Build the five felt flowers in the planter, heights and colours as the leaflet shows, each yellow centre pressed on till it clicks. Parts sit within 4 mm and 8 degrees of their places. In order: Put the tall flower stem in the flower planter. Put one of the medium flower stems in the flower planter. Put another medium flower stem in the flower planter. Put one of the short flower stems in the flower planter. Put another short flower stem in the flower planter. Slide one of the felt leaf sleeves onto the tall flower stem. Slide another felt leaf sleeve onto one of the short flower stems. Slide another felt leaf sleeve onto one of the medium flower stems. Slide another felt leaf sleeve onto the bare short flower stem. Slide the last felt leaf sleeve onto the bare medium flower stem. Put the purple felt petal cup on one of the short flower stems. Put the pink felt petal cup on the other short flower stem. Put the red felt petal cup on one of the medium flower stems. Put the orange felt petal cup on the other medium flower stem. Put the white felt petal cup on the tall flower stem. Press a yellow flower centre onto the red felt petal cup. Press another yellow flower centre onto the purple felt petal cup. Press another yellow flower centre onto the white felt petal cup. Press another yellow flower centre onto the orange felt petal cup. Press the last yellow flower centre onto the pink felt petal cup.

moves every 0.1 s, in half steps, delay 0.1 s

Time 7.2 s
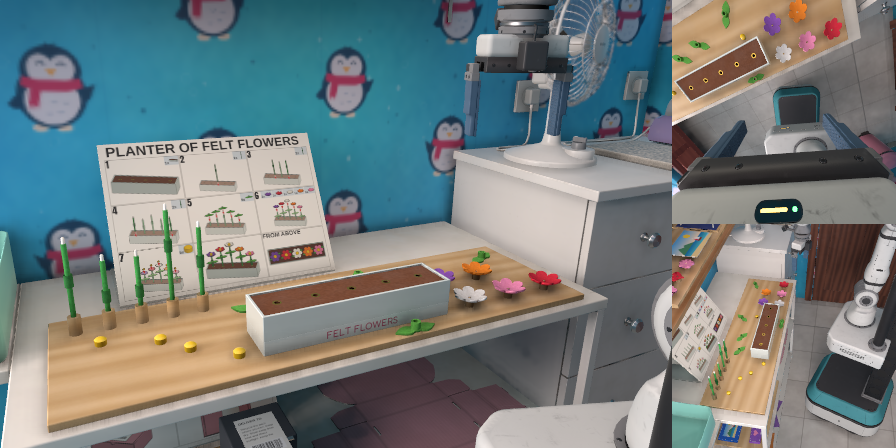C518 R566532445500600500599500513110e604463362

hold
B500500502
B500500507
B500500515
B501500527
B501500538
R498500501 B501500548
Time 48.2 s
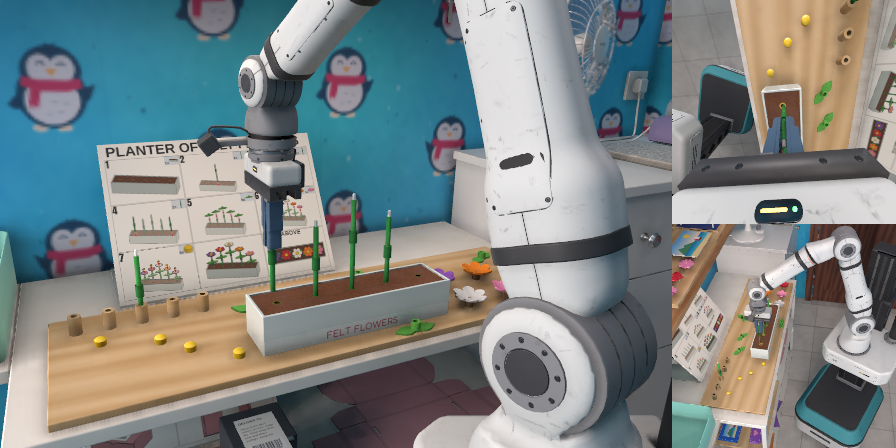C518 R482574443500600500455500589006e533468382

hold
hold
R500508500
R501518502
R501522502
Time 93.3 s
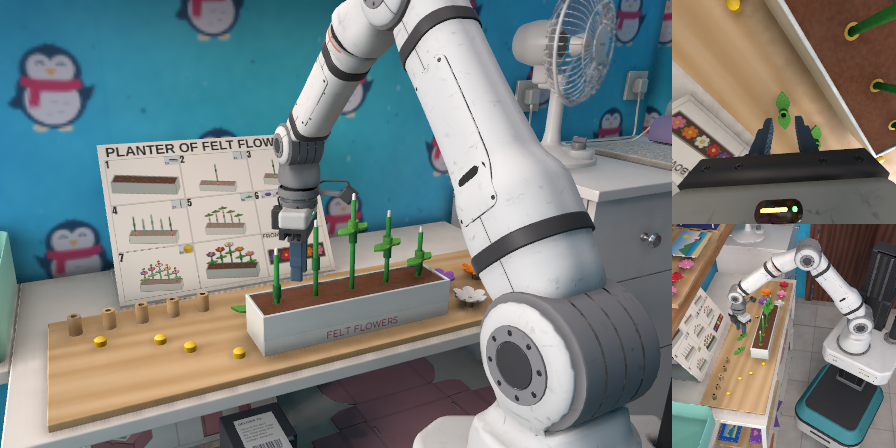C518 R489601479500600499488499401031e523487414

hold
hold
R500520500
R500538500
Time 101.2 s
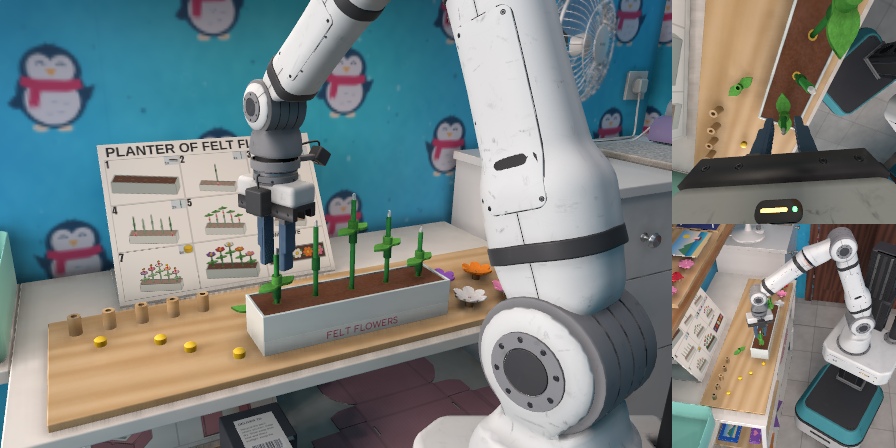C518 R483579443500600500578500438031e531469384

R486436526500518500500
R478474539499528498500
R476506542499534498500
R475526540500538500500
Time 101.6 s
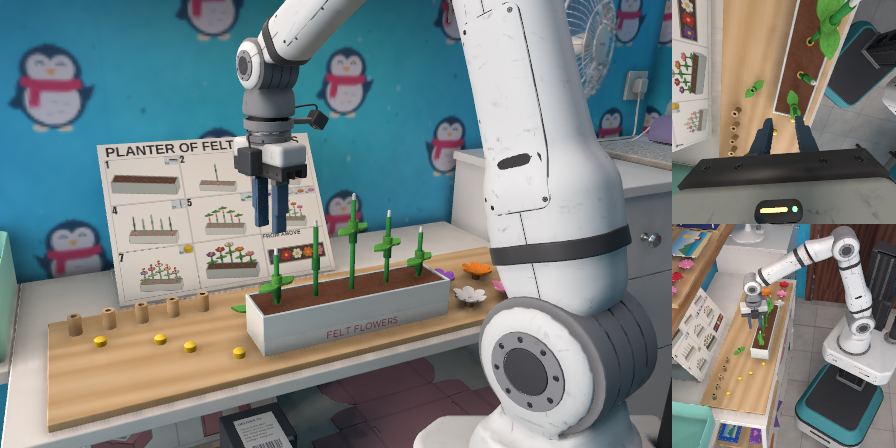C518 R480568449500600500569500427031e532469383

R478532537501540502500
R479534536501540502500
R481538535500538500500
R482540533500538500500
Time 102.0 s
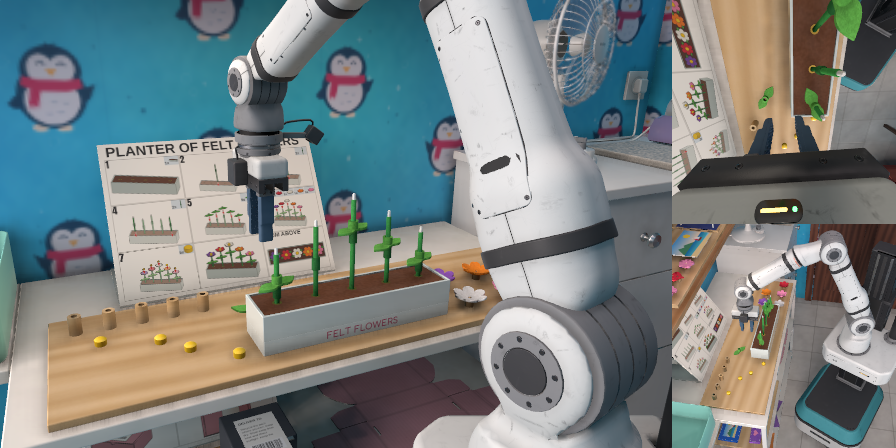C518 R475575457500600500546500411031e526473391

R483542530500538500500
R485544525500538500500
R487548524500538500500
R488550521500538500500
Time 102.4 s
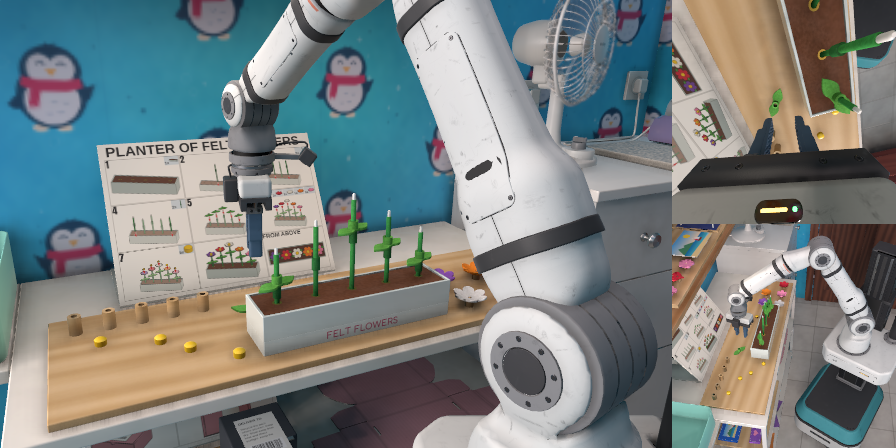C518 R472584463500600499520499402031e521478398

R491550518500538500500
R491552513501538502500
R493554510501536502500
R496554506500526500500
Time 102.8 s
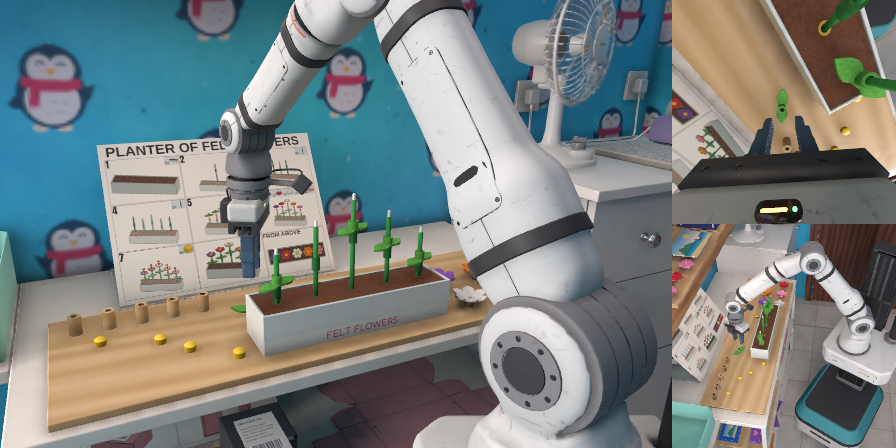C518 R470595466500600500493500400031e516483405

R498546505500514500500
R498528501500506500500
R500510500
hold
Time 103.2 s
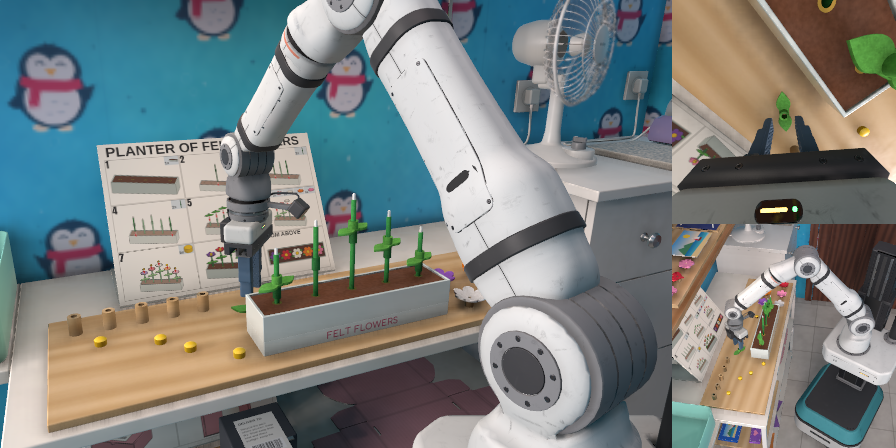C518 R469603467500600499482499402031e514487409

hold
R502520499
R502540499500498500500
R502546499
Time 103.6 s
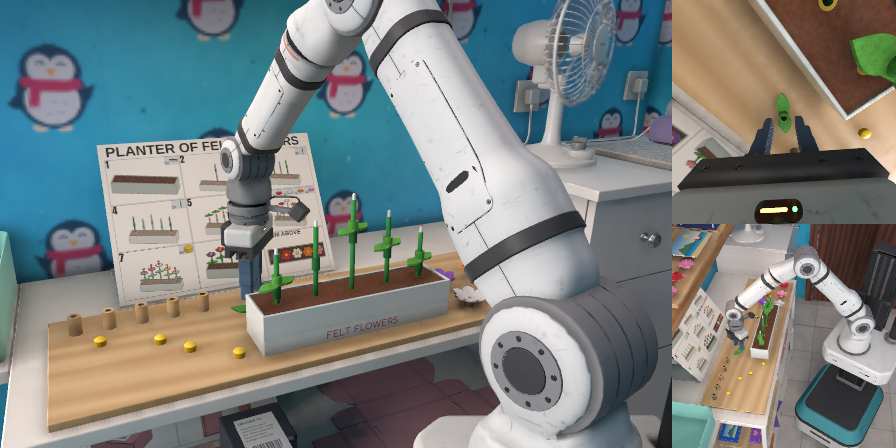C518 R470605467500600499483499402031e513488409

R500534500
R500518500
R500506500
hold
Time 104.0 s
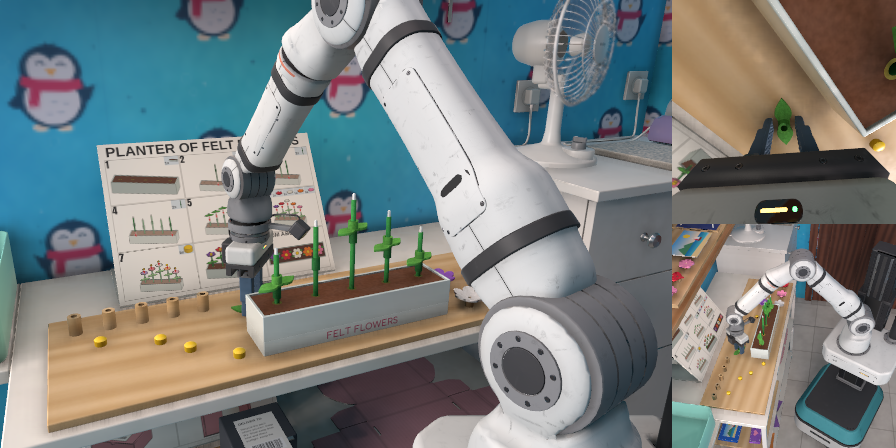C518 R470611467500600499483499401031e511491412

R500500500502498499489
R500500500
R500500500500500500500
hold
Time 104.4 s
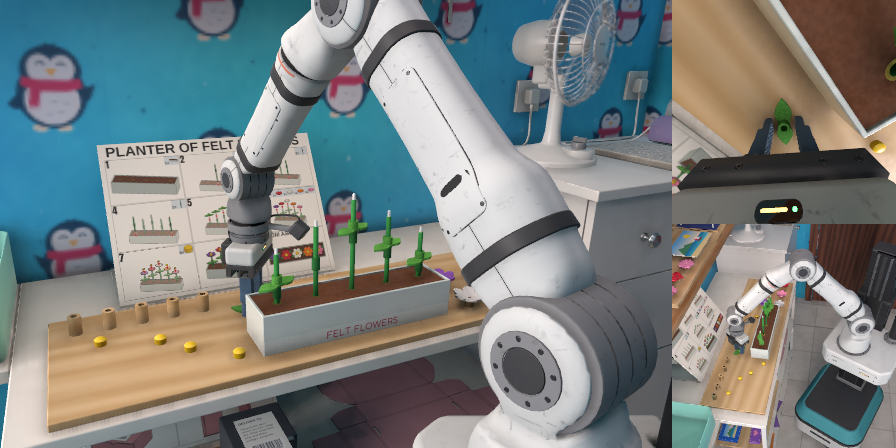C518 R470611467500600500484500401031e511491412

R500500500
hold
hold
hold
R500500500500500500497
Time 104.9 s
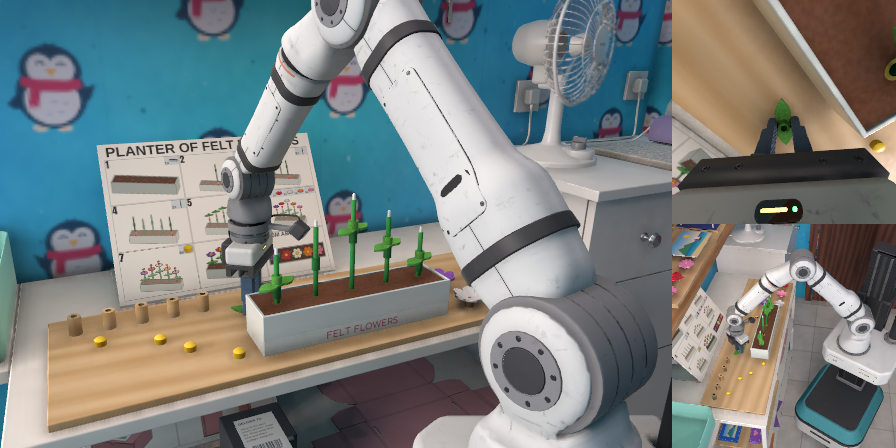C518 R470611467500600500484500401020e511491412

R500500500500500500496
hold
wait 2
R500500500500500500503
hold
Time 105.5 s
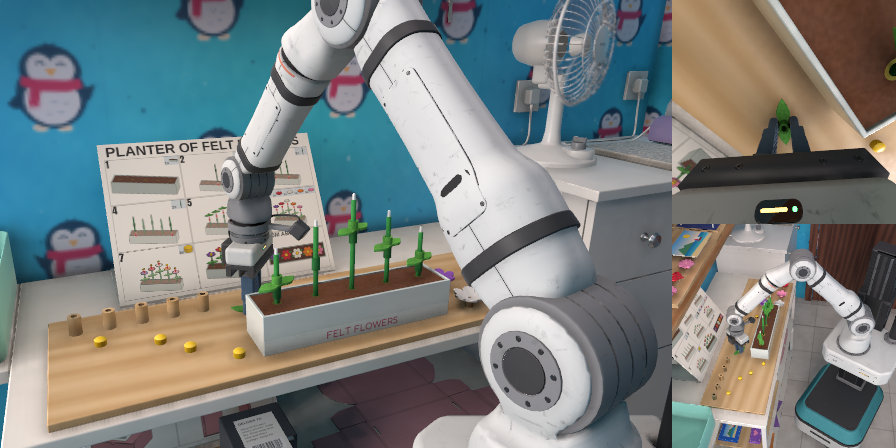C518 R470611467500600500484500401017e511491412

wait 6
R500500500500500500497
R500498500500500500509
R500500500500500500490
hold
R500500500
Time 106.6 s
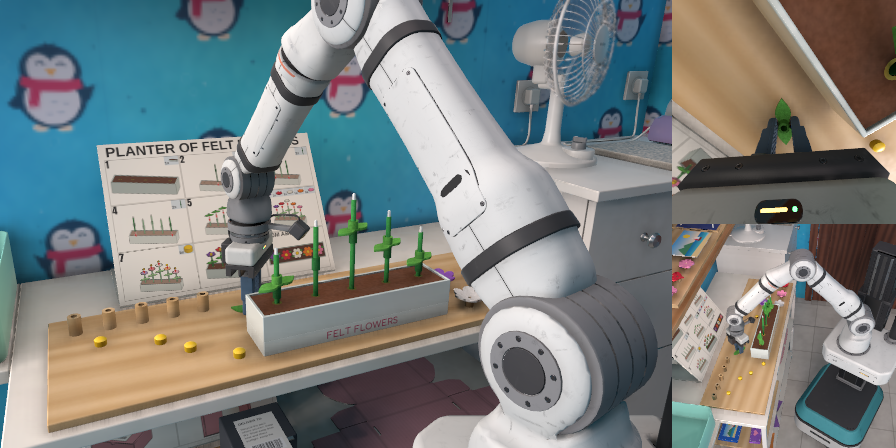C518 R470611467500600500484500401020e511491412

hold
hold
R500500500500500500506
hold
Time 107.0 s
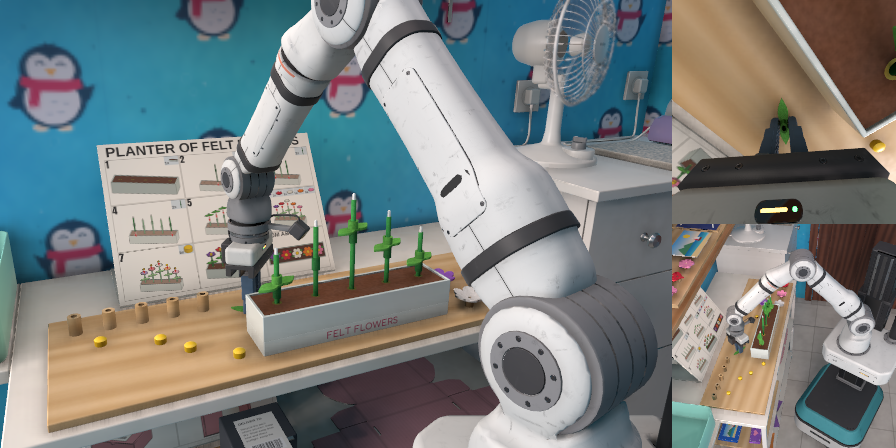C518 R470611467500600500484500401013e511491412

hold
hold
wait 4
R502500499500500500497
R500500500500500500509
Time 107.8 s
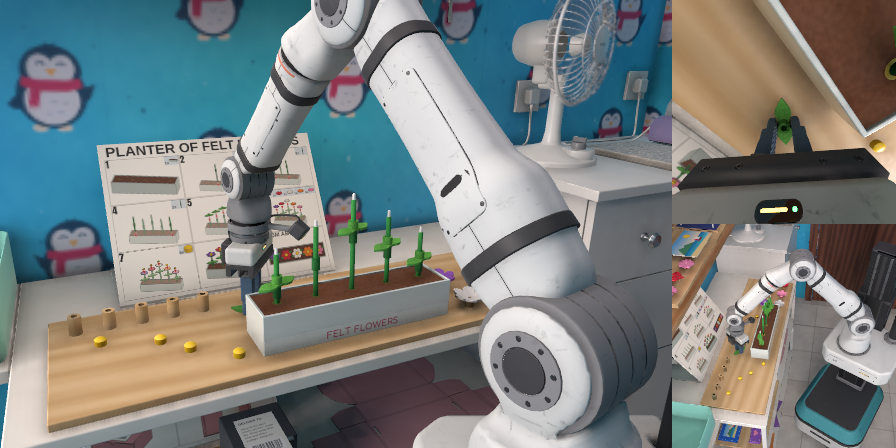C518 R470611467500600500484500401020e511491412

hold
hold
hold
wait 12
R502478499
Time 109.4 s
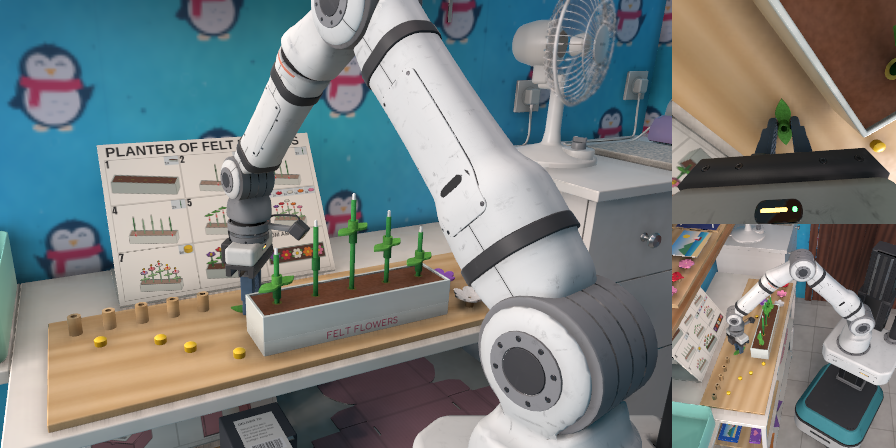C518 R470611467500600500484500401020e511491412

R502456499500498500500
R505436497499488498500
R509432496500478496500
R513434494501468493500
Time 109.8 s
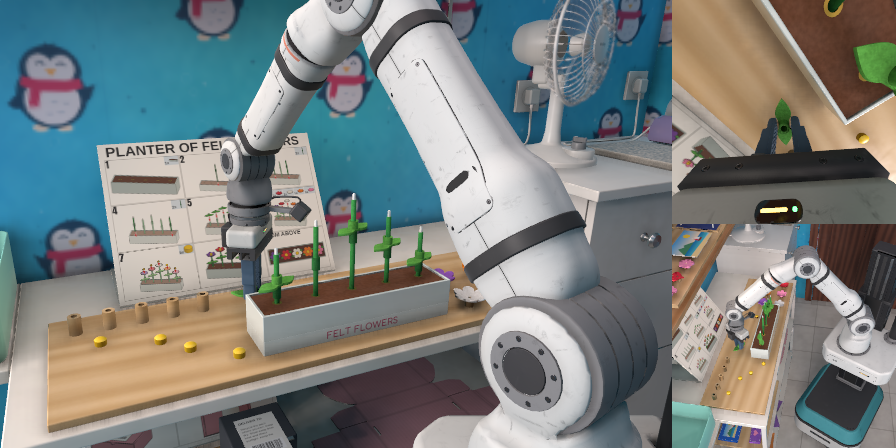C518 R470604466501600500487500401020e513488409

R516440492500464491500
R520444491499462489500
R522444490502464490500
R525446488502464490500
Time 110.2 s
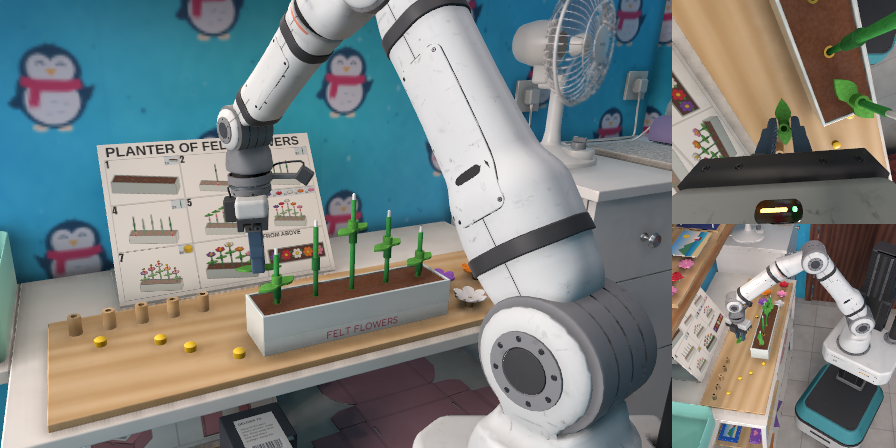C518 R474590465507600501515500401020e517482403

R527448487502462490500
R527452487502462490500
R528450485503464492500
R530452484505464491500
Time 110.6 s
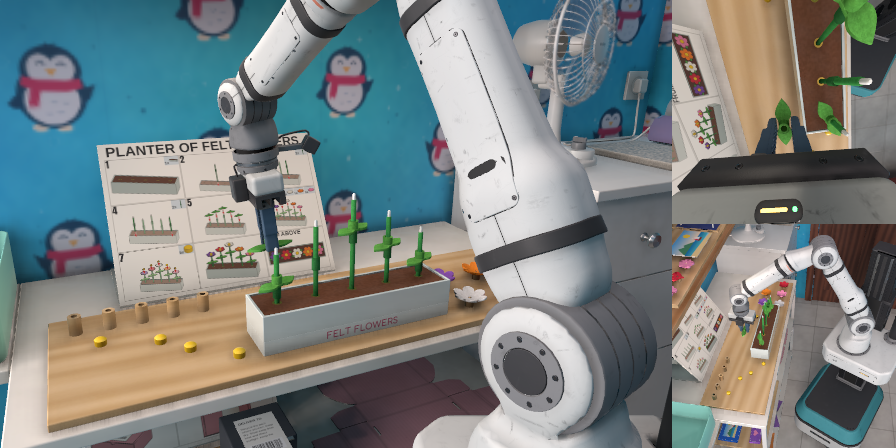C518 R480579462513599506540500408020e522477396

R534454484505462491500
R534454484505462491500
R534454484506464493500
R534452482506464493500
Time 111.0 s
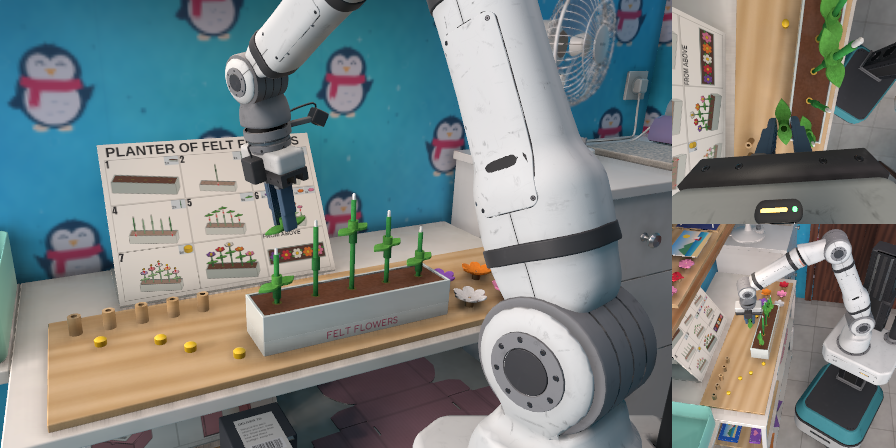C518 R486570459516598513563500422020e528471388

R534454482506466493500
R534462482505476496500
R530472484504488498500
R518484492
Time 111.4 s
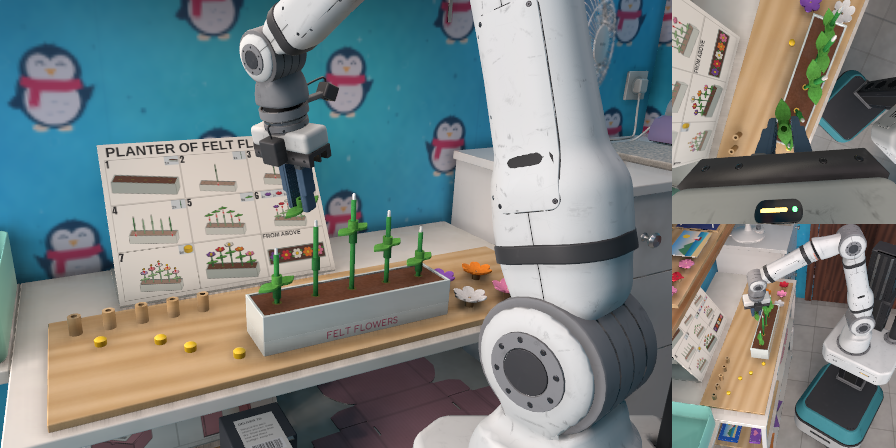C518 R493561455516597520578500437020e536467378

hold
R500500500499500498500
hold
R500500500
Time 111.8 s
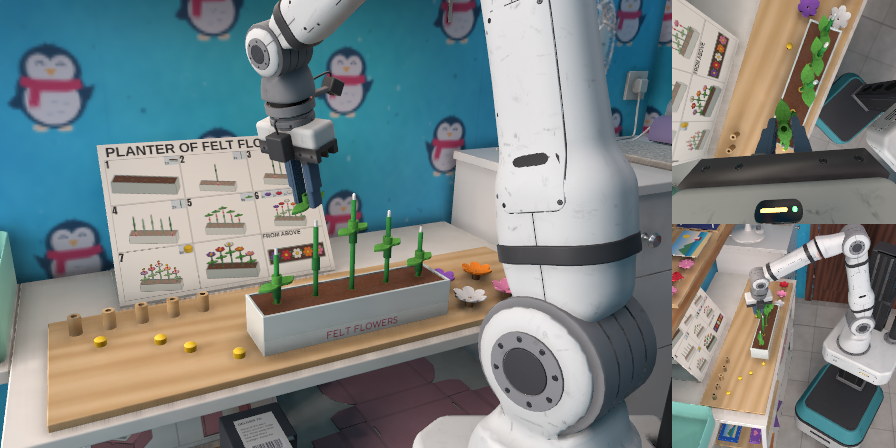C518 R495560454516597520578500438020e538466376

hold
hold
hold
R509504487
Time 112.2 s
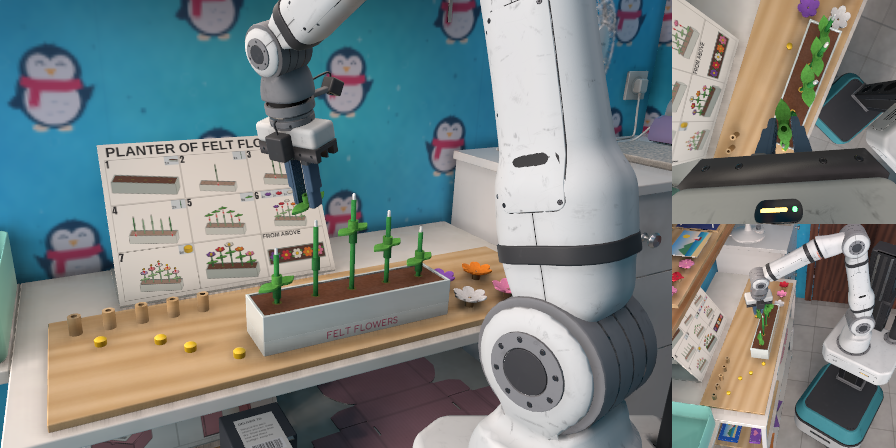C518 R495560454516597520578500437020e538466376

R517512474
R515518475
R508522485
R502522495
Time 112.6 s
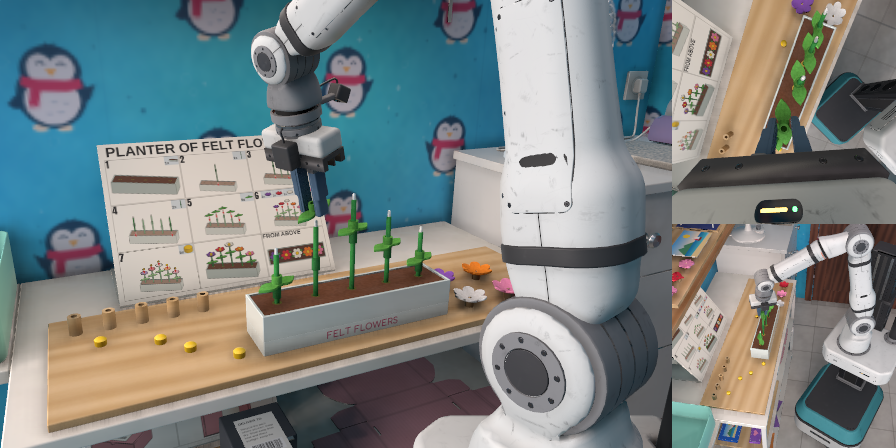C518 R497563450516597520578500438020e540465374

R501520497
R500518500
R500518500496500502500
R502516499489500510500
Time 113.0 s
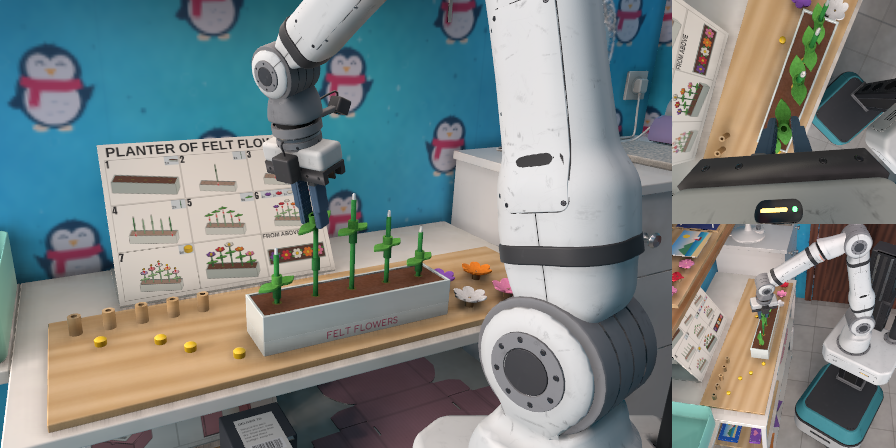C518 R497567450516597520578500438020e539466375

R503514501477500517500
R502512504473500522500
R500514504473500522500
R500520500483500515500
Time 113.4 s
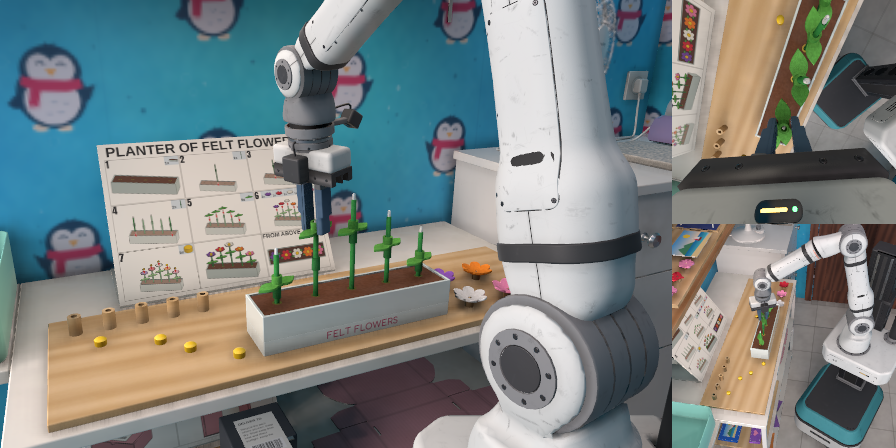C518 R498570450504600505578500438019e539466378

R500526500
R499534498
R500536500
R501532502
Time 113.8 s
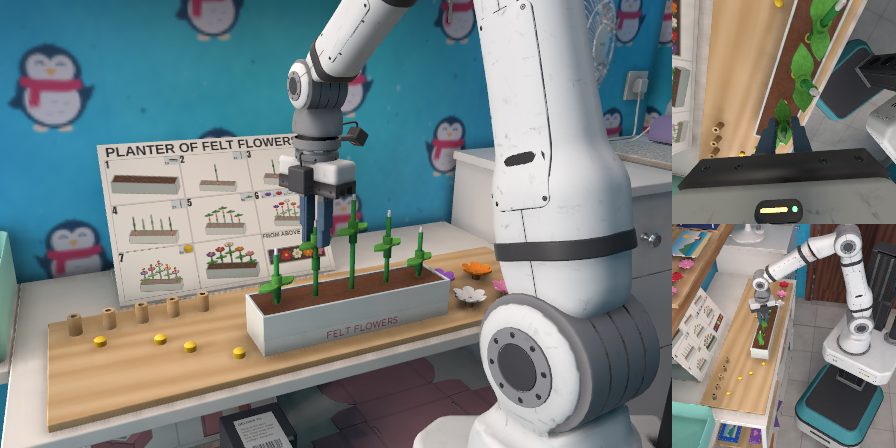C518 R497576450500600499578500438019e538468382

R502524499
hold
R500504500
hold
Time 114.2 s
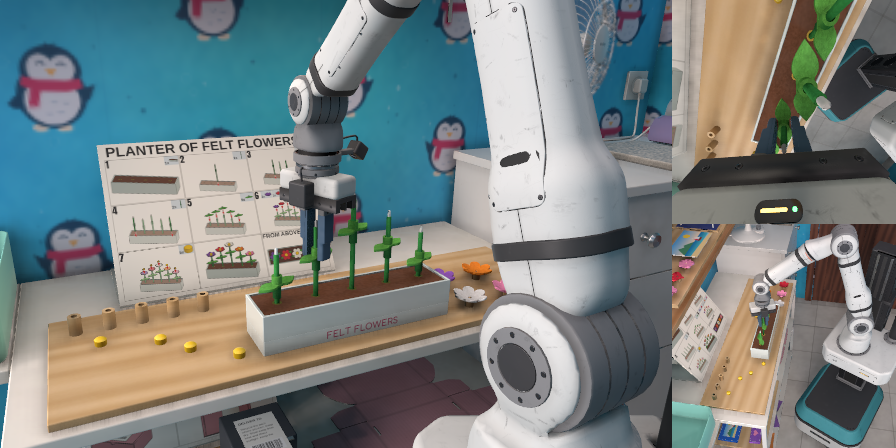C518 R498580450500600499578500438020e536468385

hold
R500500500500500500509
hold
hold
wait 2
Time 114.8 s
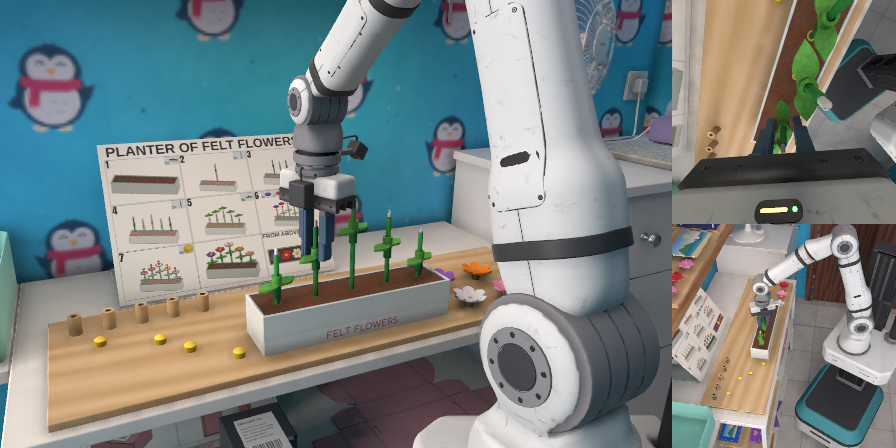C518 R498580450500600500578500438025e536469385

hold
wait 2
R500482500
R500462500
R500436500
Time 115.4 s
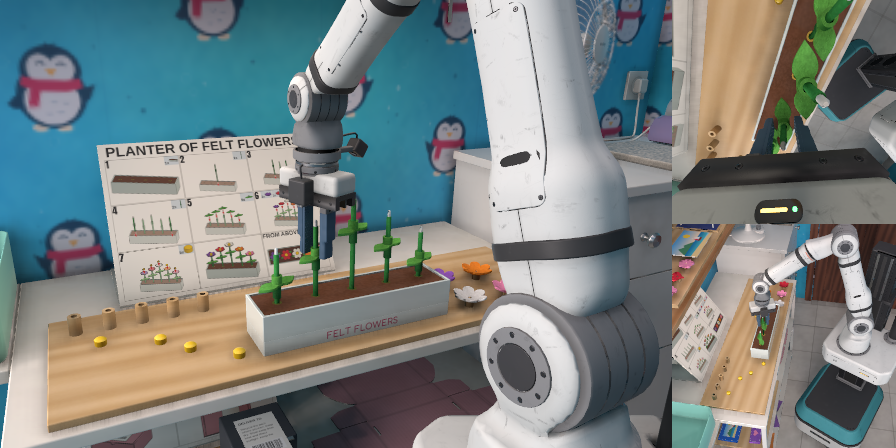C518 R498578450500600500578500438029e537468384

R503422501500500500540
R515422508500500500540
R532438516500500500540
R555480532500506500540
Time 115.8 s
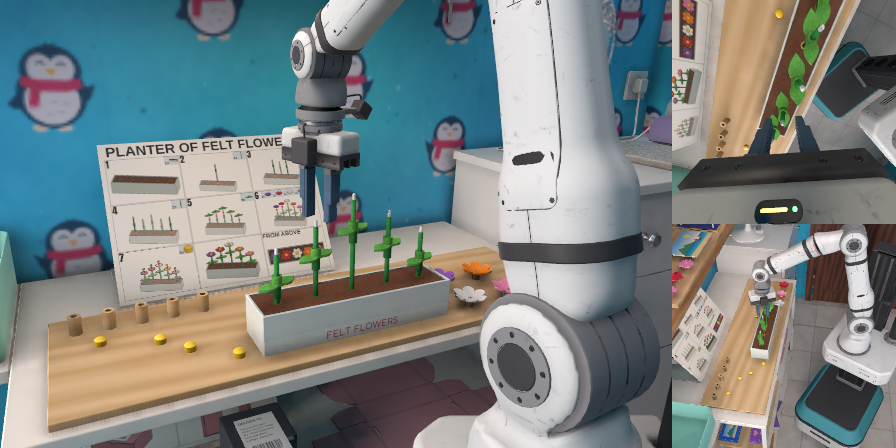C518 R500563451500600500578500437036e541466378

R573522543500512500533
R585548549499516498500
R586554548499518498500
R585554544502518499500
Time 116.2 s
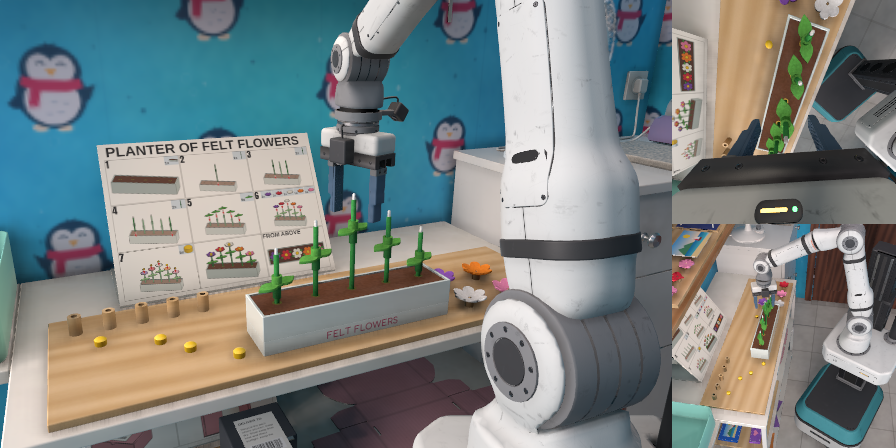C518 R514567460500600499572500431072e543467381

R583556545502518499500
R582556548502518499500
R580556549500520500500
R581554550500520500500
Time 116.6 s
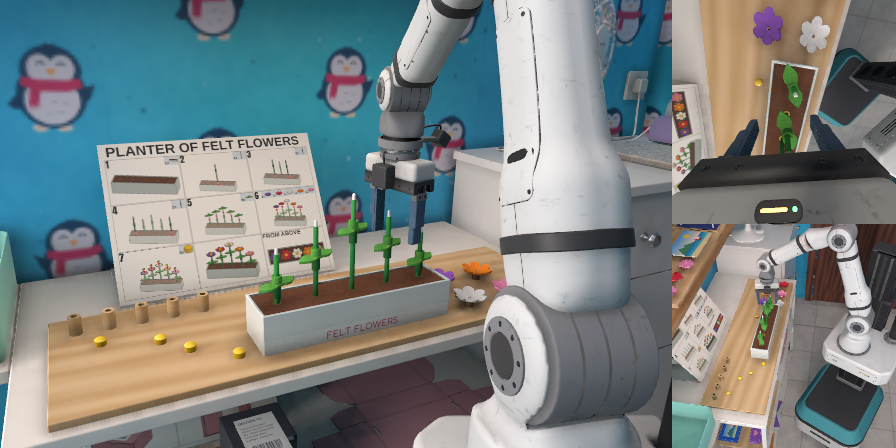C518 R531579469499600500563500422074e546469391

R579554551501520497500
R575554556501518497500
R569554563502518499500
R554550572500518500500
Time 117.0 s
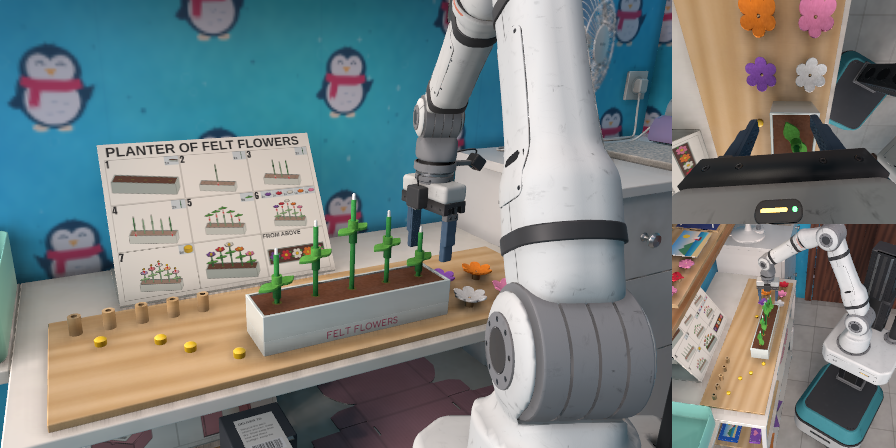C518 R547590480500600499552500414074e550475404

R537544573500514500500
R519538560502508499500
R509532538502504499500
R502518519
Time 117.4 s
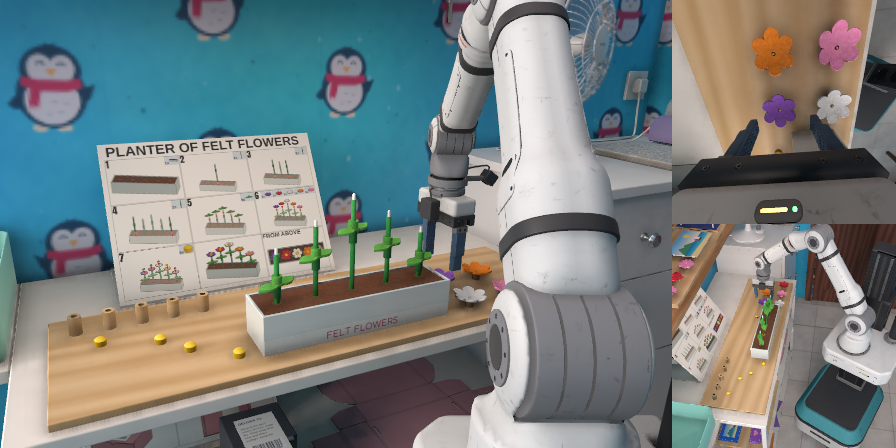C518 R554599493500600499544500410074e553484418

hold
hold
hold
hold
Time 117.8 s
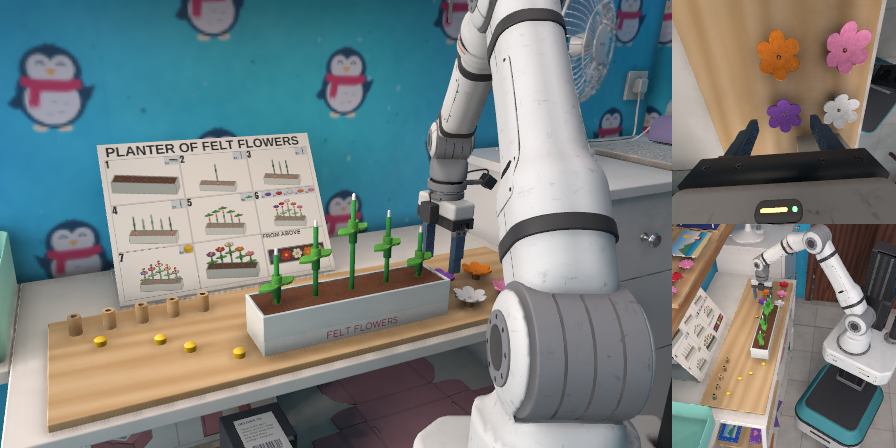C518 R554600495500600500544500410074e553486421

hold
R499516498
R499534498
R499540498
R500530500
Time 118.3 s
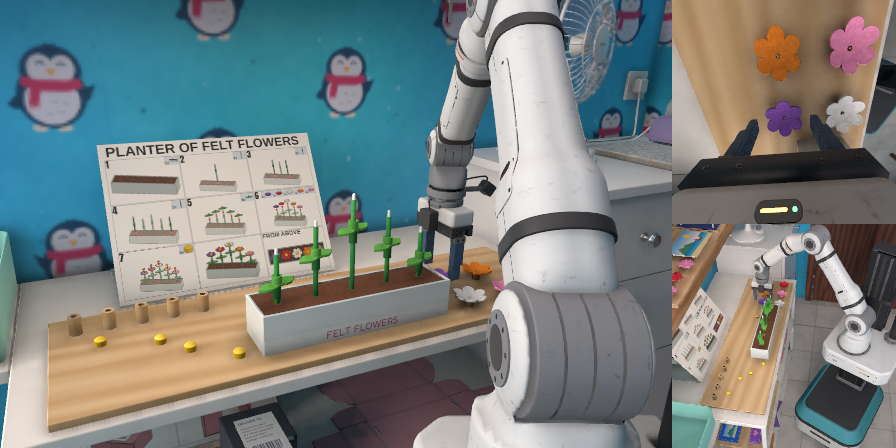C518 R554605494500600500544500410074e553487422

R502516499
hold
hold
R500500500500500500476
hold
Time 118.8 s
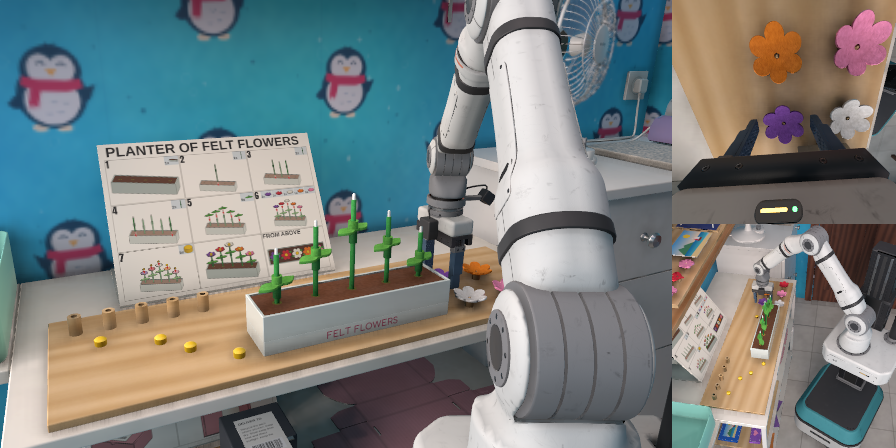C518 R554608494500600500544500410074e553489424

hold
hold
hold
hold
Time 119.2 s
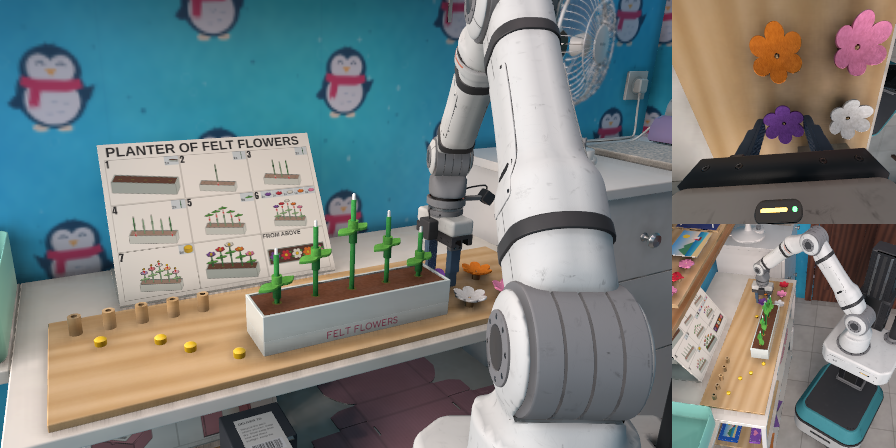C518 R554608494500600500544500410054e553489424

hold
hold
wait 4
R497478499
R492456497
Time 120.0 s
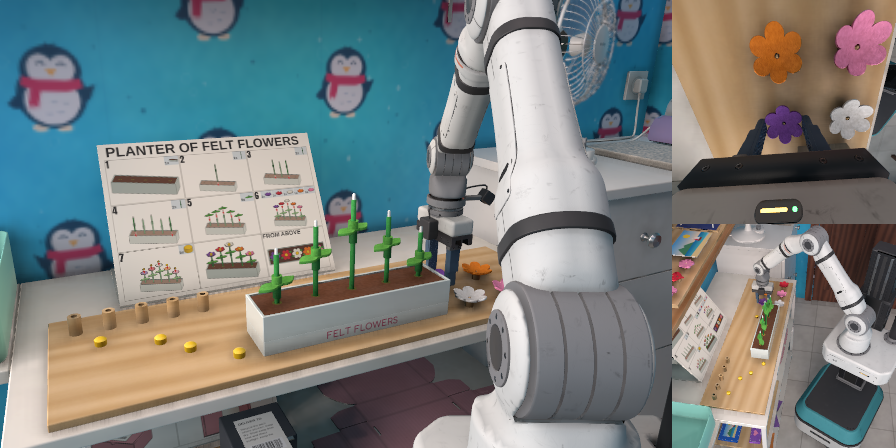C518 R554608494500600500544500410050e553489424

R472432491
R446424483
R421426477
R407436471
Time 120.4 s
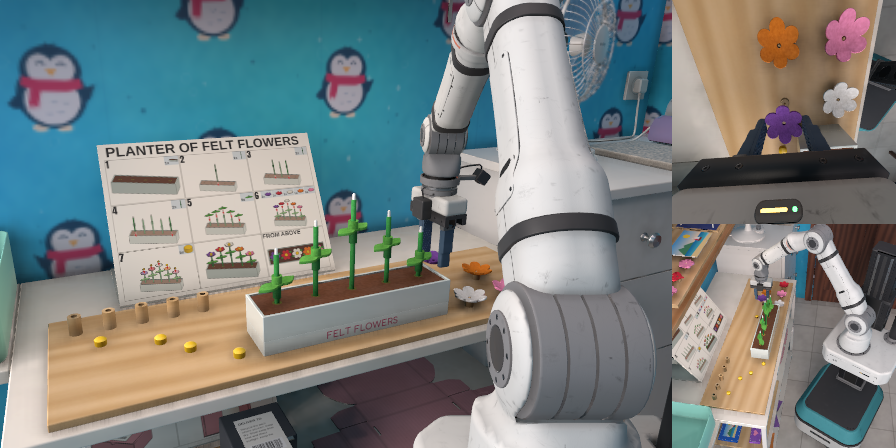C518 R549596493500600500544500410050e551483417

R399446468
R396454467
R394460466
R394462466
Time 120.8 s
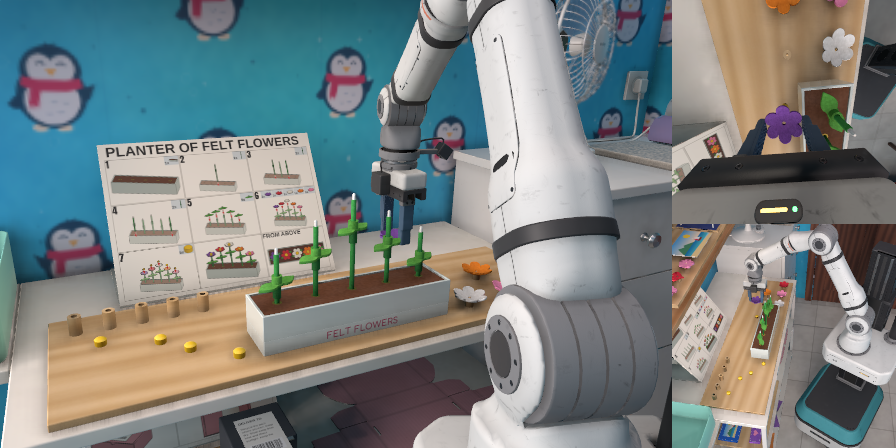C518 R529584486500600500544500410050e543478408

R393462464
R394464461
R397466455498498501500
R401464449
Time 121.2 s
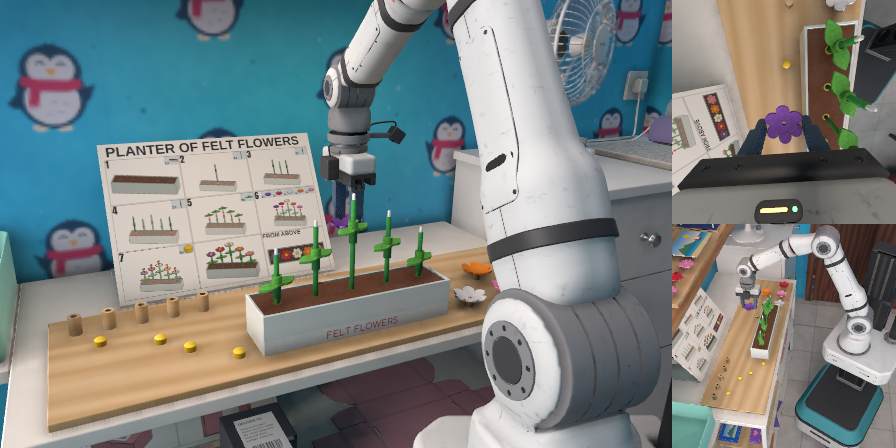C518 R507577479500600500543500410050e536476402

R409462437
R421464425
R450472411
R477482405
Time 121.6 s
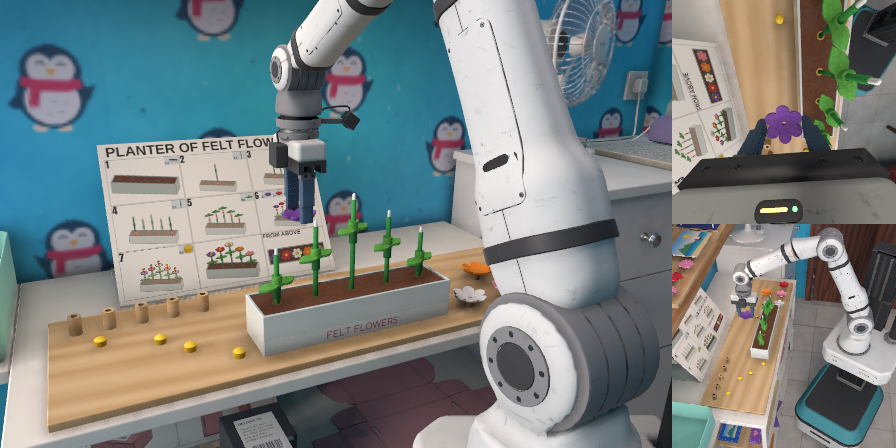C518 R488569467501600500544500410050e531473394

R497494418
R502504442
R501508473
hold
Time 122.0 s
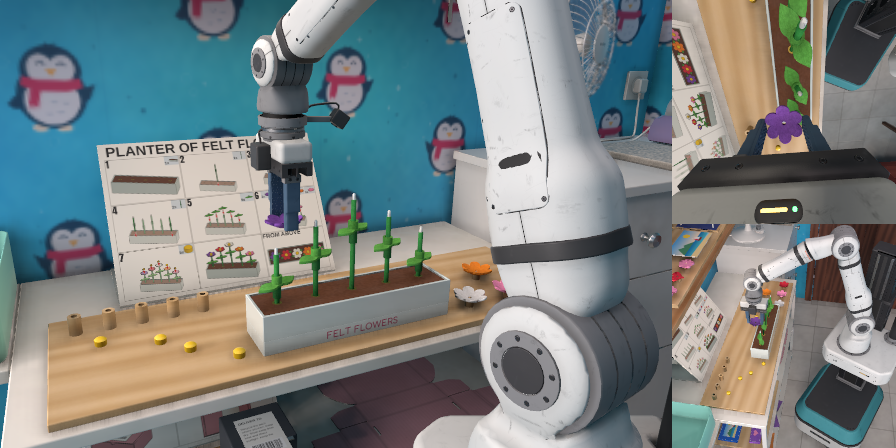C518 R485568450500600500544500410050e534468383

R500500500
hold
R499500498
R493504486500498500500
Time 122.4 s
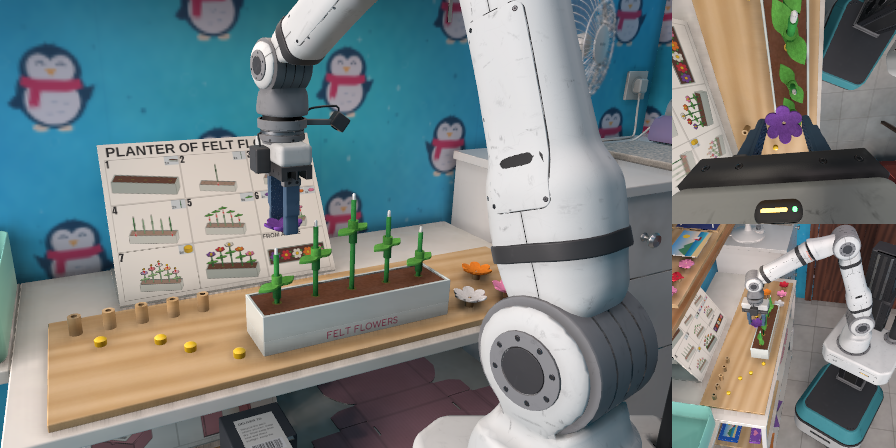C518 R485568449500600500544500410050e534468382

R489510472
R488516470
R492520477
R495518489
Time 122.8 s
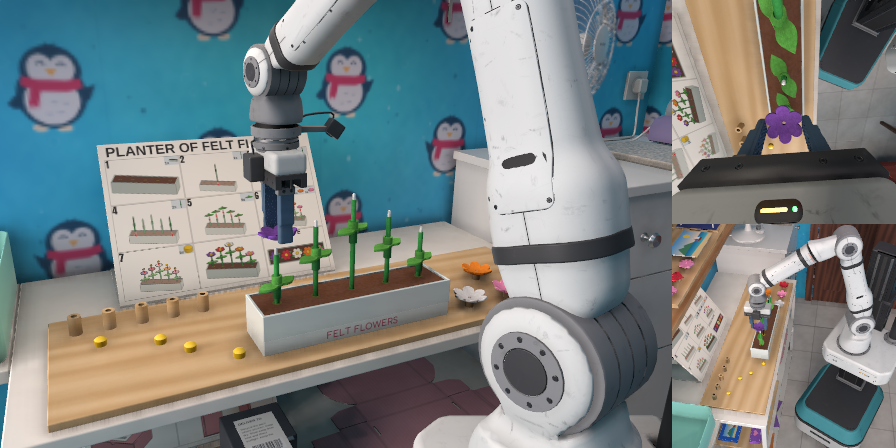C518 R483570444500600500545500411050e534468381

R499512494
R500510500
R501510502
R500514500
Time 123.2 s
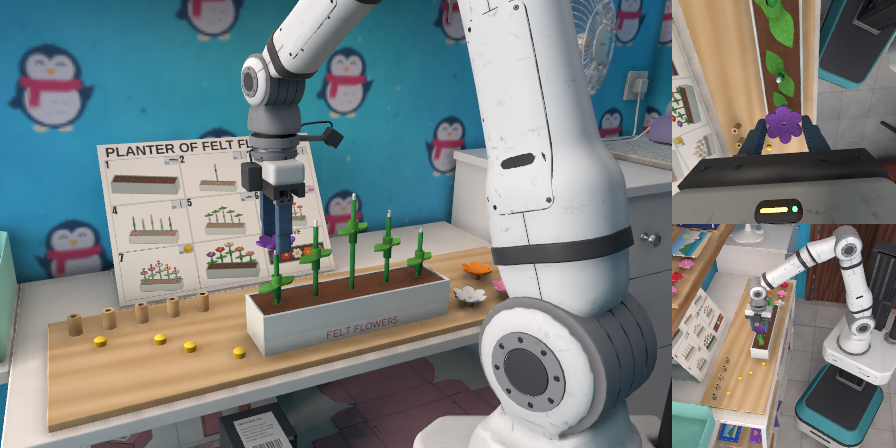C518 R483573443500600500545500411050e533468381

R500516500
hold
R500504500
hold
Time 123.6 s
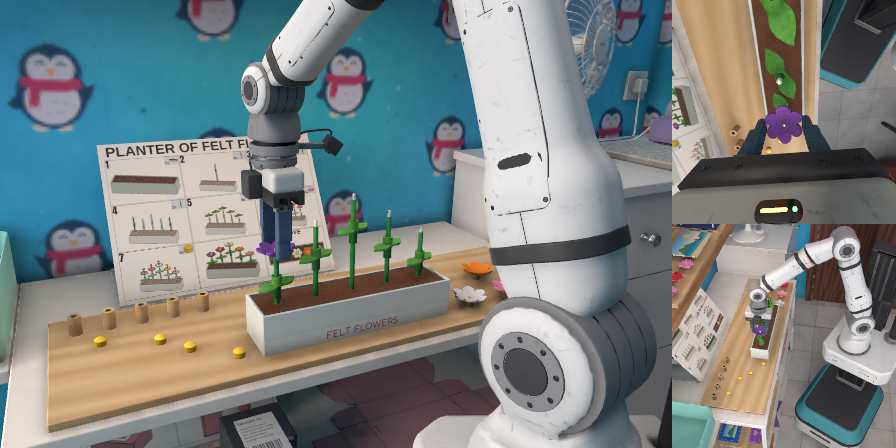C518 R483576443500600500545500411050e532469382

hold
hold
R500500500500500500516
hold
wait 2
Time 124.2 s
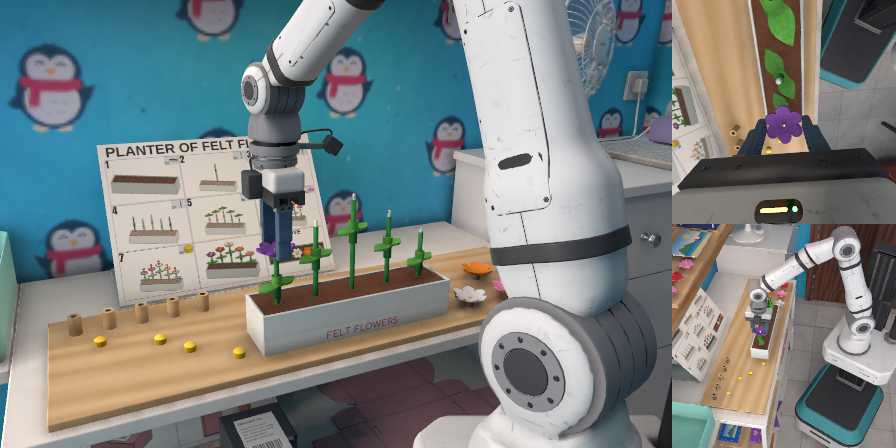C518 R483576443500600500545500411054e532469382

hold
hold
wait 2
R501480502500500500508
R505460502
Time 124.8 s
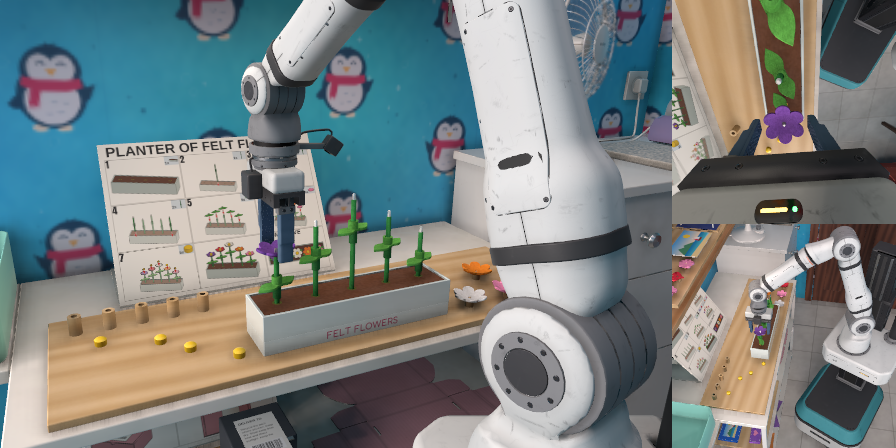C518 R483576443500600500545500411066e532469382

R527444511
R555444523
R582460534
R598484540
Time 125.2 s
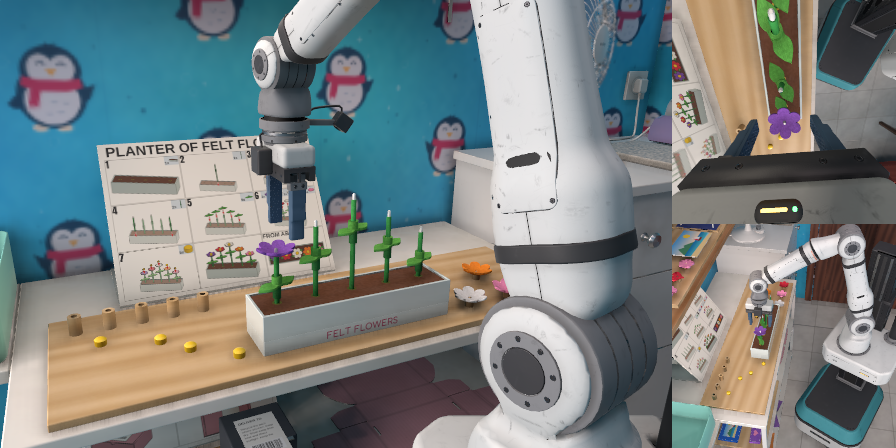C518 R488566446500600500545500411074e537467379

R606504543
R606514543
R606520543
R606526543
